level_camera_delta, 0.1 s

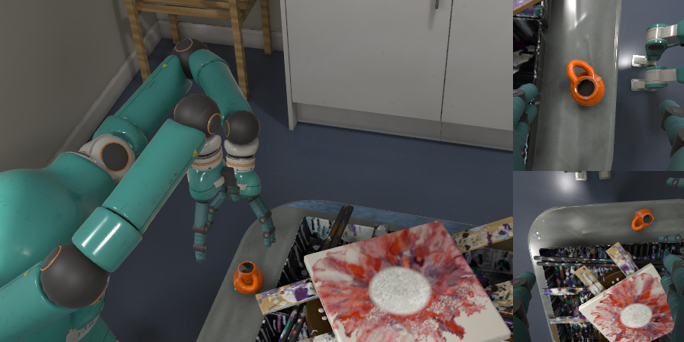R -152 962 929, 0 100 0, 31 0 95, 126, tips 0 -75 146, 12 74 147, -12 74 147. L -142 1206 1129, -12 91 -40, -96 0 29, 126, tips 0 74 146, 12 -70 147, -12 -73 147. Camera 1339, -6 67 74, 100 8 0

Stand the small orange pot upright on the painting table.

R500500500 L494480502500500501500t500501500i500496500m500499500
